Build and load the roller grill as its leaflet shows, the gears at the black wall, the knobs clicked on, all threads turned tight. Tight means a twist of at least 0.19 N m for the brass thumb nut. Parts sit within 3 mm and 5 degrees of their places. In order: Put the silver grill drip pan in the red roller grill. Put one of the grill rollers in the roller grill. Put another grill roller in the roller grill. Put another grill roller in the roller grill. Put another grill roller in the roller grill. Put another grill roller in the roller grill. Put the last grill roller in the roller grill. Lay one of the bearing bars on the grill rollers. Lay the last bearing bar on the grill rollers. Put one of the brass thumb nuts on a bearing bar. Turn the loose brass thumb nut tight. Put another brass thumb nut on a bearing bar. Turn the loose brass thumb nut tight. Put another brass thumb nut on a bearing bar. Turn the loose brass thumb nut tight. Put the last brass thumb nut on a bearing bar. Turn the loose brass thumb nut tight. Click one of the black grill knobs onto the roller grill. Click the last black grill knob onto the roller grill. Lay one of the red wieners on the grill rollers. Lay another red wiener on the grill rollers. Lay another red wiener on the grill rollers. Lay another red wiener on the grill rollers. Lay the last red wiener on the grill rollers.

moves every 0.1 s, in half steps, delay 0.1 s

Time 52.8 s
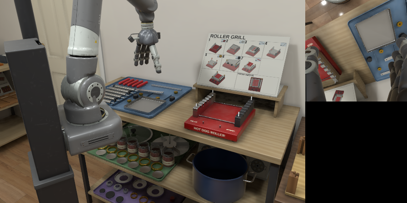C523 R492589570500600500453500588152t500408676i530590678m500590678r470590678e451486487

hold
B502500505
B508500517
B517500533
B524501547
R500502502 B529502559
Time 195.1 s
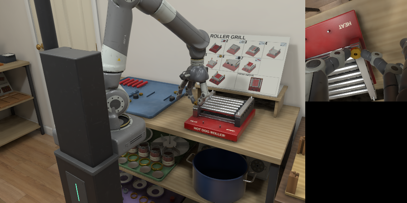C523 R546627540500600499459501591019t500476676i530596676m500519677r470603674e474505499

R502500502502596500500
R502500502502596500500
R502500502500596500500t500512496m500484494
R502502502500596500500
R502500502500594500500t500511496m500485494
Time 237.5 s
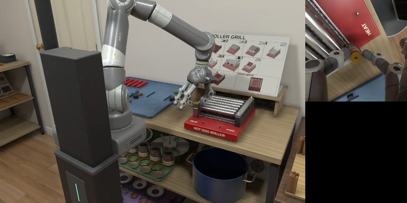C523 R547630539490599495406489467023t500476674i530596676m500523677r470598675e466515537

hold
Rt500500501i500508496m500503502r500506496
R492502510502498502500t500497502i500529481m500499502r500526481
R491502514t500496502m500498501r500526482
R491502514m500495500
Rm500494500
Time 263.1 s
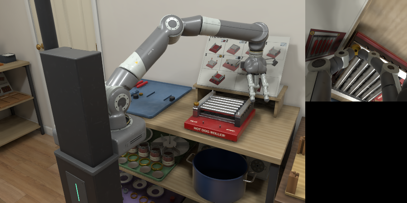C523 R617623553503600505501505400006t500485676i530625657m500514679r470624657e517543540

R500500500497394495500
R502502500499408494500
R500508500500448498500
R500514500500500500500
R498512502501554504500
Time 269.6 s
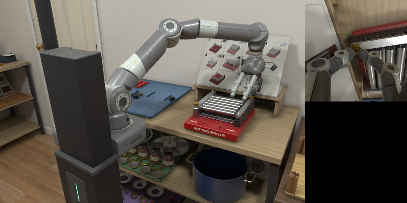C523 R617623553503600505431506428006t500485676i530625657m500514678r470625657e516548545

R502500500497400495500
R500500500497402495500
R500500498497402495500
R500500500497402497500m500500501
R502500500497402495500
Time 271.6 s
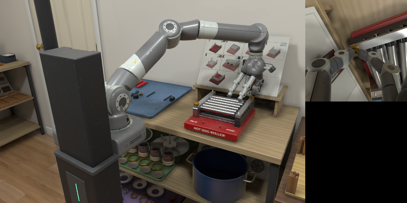C523 R616624553503600505406505467004t500485676i530625657m500513678r470625657e516552549

R501508506505602505500m500501501
R501500506503560503500
R501494506500510500500
R500494502497452497500t500499500
R500496498497408495500
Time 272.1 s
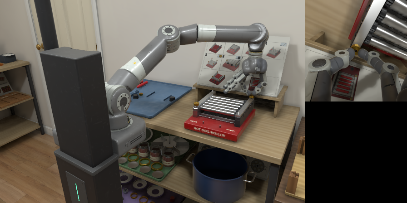C523 R617624554503600505401503516006t500485676i530625657m500514679r470625657e515554551

R502498498497392495500m500499499
R502500498497390495500
R500498500497390495500e503476477
R500498500497390495500m500498499
R502500500497390495500m500499500
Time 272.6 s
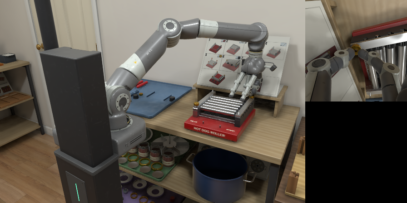C523 R617623553503600505428506431006t500485676i530625657m500514678r470625657e516547545

R502500498497390495500
R500498500497390495500
R500500500497390495500
R502498500497392495500
R502500500497394495500
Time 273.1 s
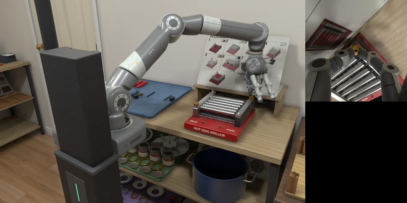C523 R617623553503600505527504404005t500485676i530625657m500513678r470625657e517542537

R500504502497414497500
R498512500498458498500
R500512500500512500500
R498510498503564503500
R498510498503596505500
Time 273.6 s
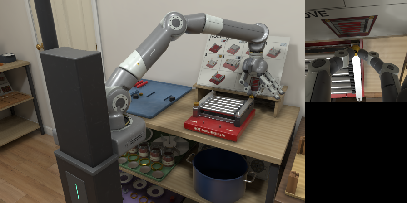C523 R617624553504600505573500431005t500485676i530625657m500513678r470625657e519540533

R498510500504610507500
R498510500504614507500
R498510502503614505500e492526539
R497510503503614505500m500501501
R497510505504612507500
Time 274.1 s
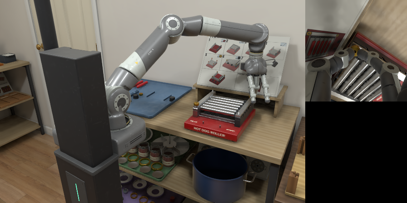C523 R617624553504600505482506402004t500485676i530625657m500512677r470625657e517544541

R499510504504612507500
R499510504503614505500m500502501
R499508506503614505500
R499508506505612505500m500502502
R501508506505610505500
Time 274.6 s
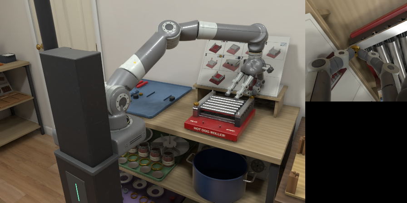C523 R616624553504600504405505469004t500485676i530625657m500513677r470625657e515551549

R501504506503580505500
R501496506
R501494504500474498500
R500496500499422494500
R500498498497396495500m500499499
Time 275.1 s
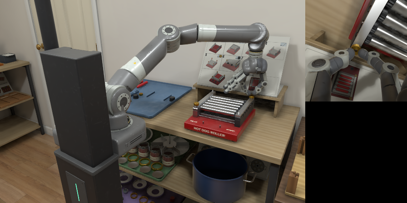C523 R617624554503600505401502514006t500485676i530625657m500515679r470625657e515554551

R502498498497390495500
R502498500497390495500
R500498500497390495500m500499499e503478477
R500498500497388495500
R500500500497390495500
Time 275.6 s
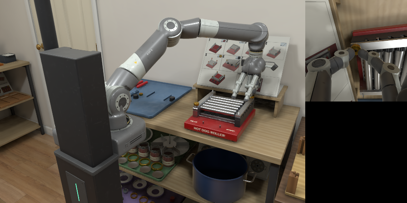C523 R617623553503600505438506422006t500485676i530625657m500514678r470625657e516547544

R502500500497390495500
R502500500497390495500
R502500500497390495500
R500500500497392495500
R500498500497402495500
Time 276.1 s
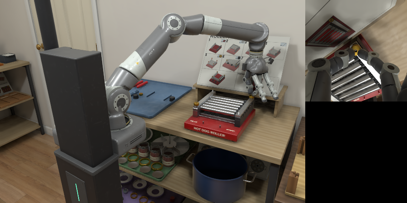C523 R617624553503600505539503408005t500485676i530625657m500513678r470625657e518541536

R500498500499442496500
R500500500500482500500
R500500500500498500500
hold
hold
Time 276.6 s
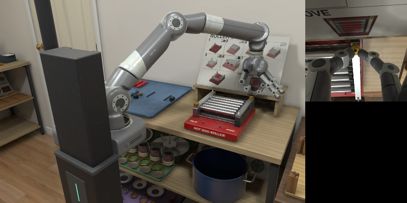C523 R617624553503600505577500436005t500485676i530625657m500513678r470625657e519540533

R500508500
R500514500500508502500
R498512500501546504500
R496512501503586505500m500501501
R494510501503606505500
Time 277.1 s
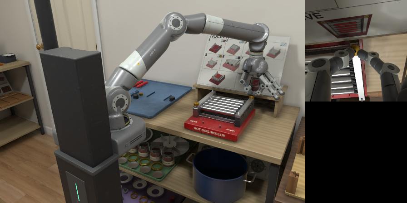C523 R617624553504600505566501425004t500485676i530625657m500512677r470625657e519540534

R494510501504610507500m500502502
R497510503506612507500m500502503e493524536
R497512505506612507500
R497512507504612507500m500503503
R497512507504612507500m500504503
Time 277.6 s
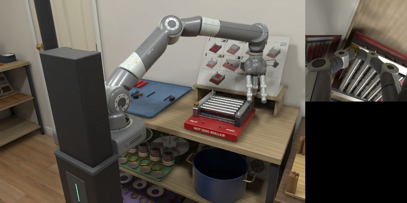C523 R617624552504600505469506405003t500485676i530625657m500511677r470625657e516545542

R498512509503612505500
R498514509505612505500m500504503
R500514508505612505500m500505503
R502514508506610507500
R502510508503592505500
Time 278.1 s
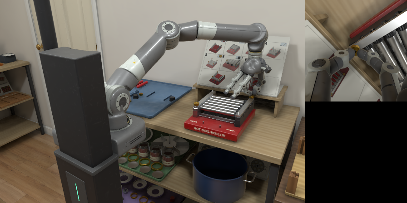C523 R616624553504600505402505482004t500485676i530625657m500512678r470625657e515552550

R501504506503550503500
R501498506500498500500
R500498502499442496500
R500500500497402495500m500502500
R500498498497390495500m500498498
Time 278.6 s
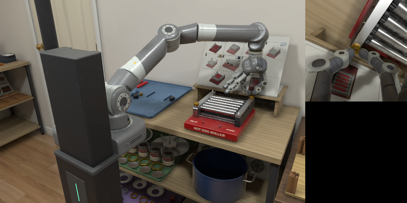C523 R616624554503600505400503504007t500485676i530625657m500516680r470625657e515554551

R500498498497390495500m500497498
R500500500497390495500
R502500500497390495500
R502498500497390495500
R502498500497390495500
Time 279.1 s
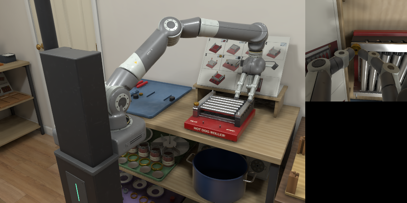C523 R617624553503600505448506415006t500485676i530625657m500514678r470625657e516546543

R500500500497392495500e505484476
R500500500497394495500
R500500500497396495500
R502498500497396495500
R502504500497418497500
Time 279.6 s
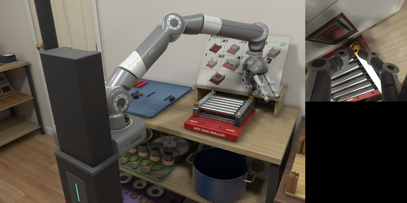C523 R617623553504600505548502412005t500485676i530625657m500513678r470625657e518541535

R500512500500462498500
R498514500502516502500
R498510498503568503500
R498510500503600505500
R498508500504612507500
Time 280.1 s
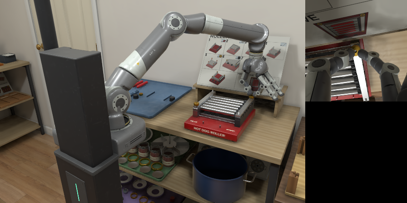C523 R617624553504600505560502420005t500485676i530625657m500513678r470625657e518540534

R496508501504614507500
R497508503504614507500
R497508505504612507500e494530538
R497508505504612507500
R499508504503612505500
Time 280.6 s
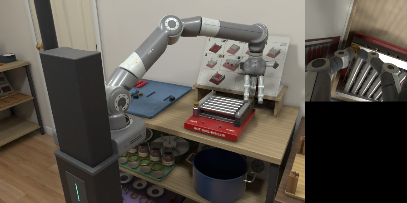C523 R617625553504600505460506409005t500485676i530625657m500513678r470625657e516545542

R499508504503614505500
R499508506503614505500
R499508506505612505500
R501508506505608505500m500500501
R501502506503574505500
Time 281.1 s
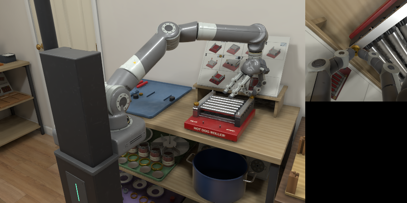C523 R616625553504600505400504491005t500485676i530625657m500513678r470625657e515553550

R501494506t500499500
R500494502500470498500
R500494500497418495500
R500496498497394495500
R502498500497390495500m500500499
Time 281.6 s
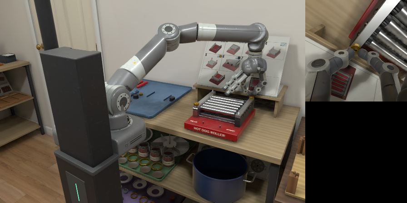C523 R616624554503600505400504494006t500485676i530625657m500513679r470625657e515552550

R502500498497390495500
R500500500497390495500
R500500500497390495500
R502498498497390495500
R502498500497390495500
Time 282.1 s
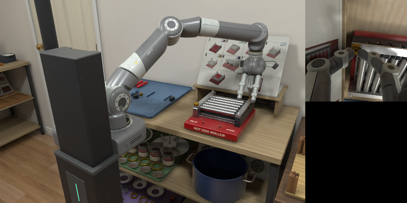C523 R617624553503600505458506410006t500484676i530625657m500513678r470625657e516545542

R502500500497390495500
R500500500497392495500e506488478
R500500500497392495500
R500500502497404497500
R500508500500444498500
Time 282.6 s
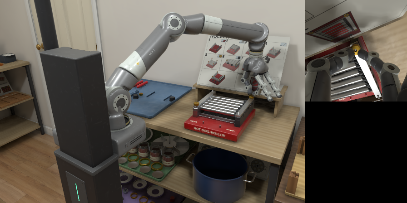C523 R617624553503600505558502419006t500484676i530625657m500513678r470625657e518541535

R500514500500494500500
R498510500502550502500
R498508500503590503500
R498508500503608505500
R498508500504612507500t500501500m500500501
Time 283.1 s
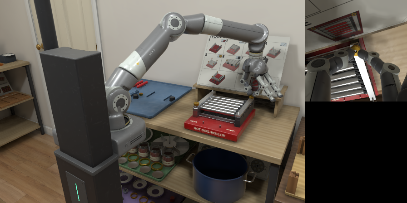C523 R617625553504600505550502413006t500484676i530625657m500513677r470625657e518541535

R498508500504612507500
R498508502504614507500
R497508503503614505500m500501502
R497508505503612505500
R499508504503612505500
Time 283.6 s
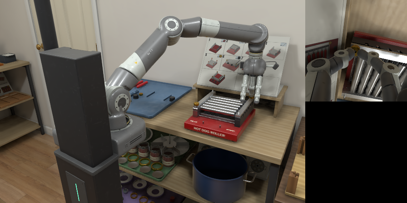C523 R617625553504600505448506415004t500485676i530625657m500512677r470625657e516546543

R499508504506614507500e497536535
R499508506505614505500
R501508506503612505500
R501506506503590505500
R501498506502546502500m500501501
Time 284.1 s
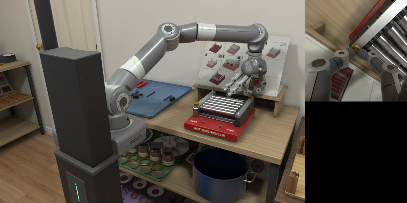C523 R616625553503600505400503504004t500485676i530625657m500513678r470625657e515554551

R501492504500514500500t500499500m500501501
R500494502500502500500
Rm500499499
hold
hold
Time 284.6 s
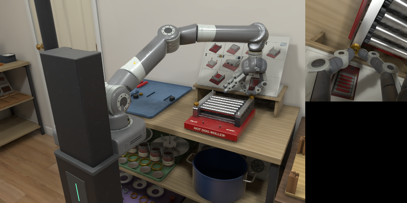C523 R616624554503600505403502524006t500485676i530625657m500513679r470625657e515555552

R500500500500454498500
R502500498497406495500
R502498498497390495500
R502498500497390495500
R502500500497390495500
